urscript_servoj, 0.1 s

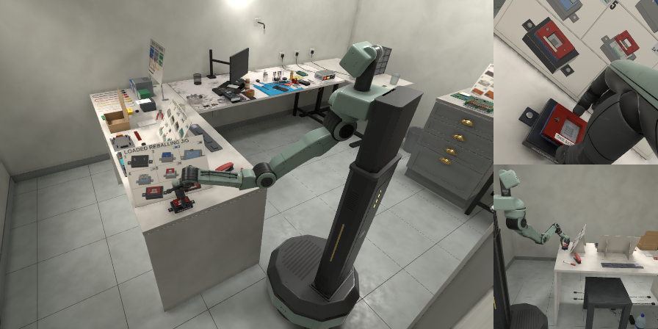R joints -59 49 55 -35 -90 67, 549 570 45, 0 1 -100, 98 -22 0, 33, tips 19 19 149, 19 87 150, 8 54 76, -13 51 67. Torso joints 503. Base. Camera -406 1074 1019, 57 -58 -58, -69 -72 4
servoj([-1.0323, 0.8528, 0.9623, -0.6057, -1.5766, 1.1744])
rq_move(183)
set_thumb([0.019, 0.019, 0.149])
set_index([0.019, 0.087, 0.150])
set_middle([0.008, 0.054, 0.076])
set_ring([-0.013, 0.051, 0.067])
set_torso([0.503])
set_base([0.000, 0.000, 0.0000])

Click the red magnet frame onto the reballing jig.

servoj([-1.0323, 0.8520, 0.9621, -0.6049, -1.5775, 1.1737])
rq_move(169)
set_thumb([0.019, 0.014, 0.149])
set_index([0.019, 0.093, 0.150])
set_middle([0.008, 0.053, 0.079])
set_ring([-0.013, 0.050, 0.071])
set_base([0.000, 0.000, -0.0002])
